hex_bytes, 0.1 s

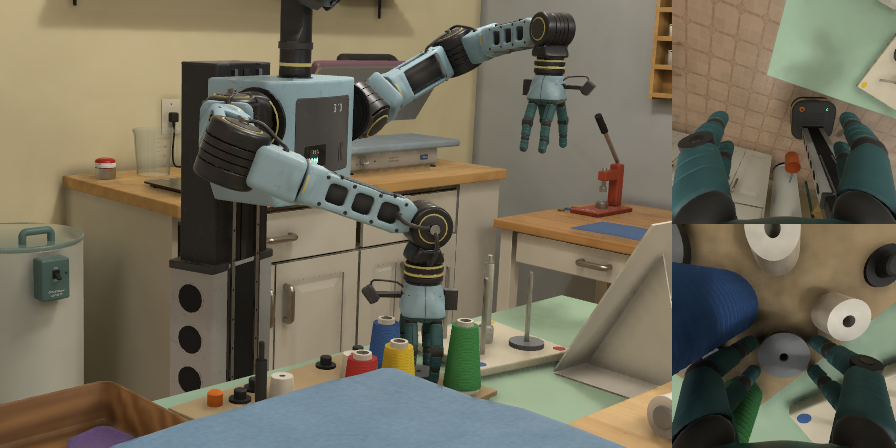R 142 502 1490, 0 100 0, -4 0 100, 53, tips 19 -35 131, 19 35 131, -19 35 131, -19 -35 131. L 417 209 2009, 0 100 0, -49 0 -87, 112, tips 19 66 131, 19 -66 131, -19 -66 131, -19 66 131. Base. Camera 524, 1 19 98, 100 -3 0

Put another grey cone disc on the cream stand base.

8008008008008008009CB800800800800800800800800800800800800800800800800800800000800800800800800800800800800800800800800800800
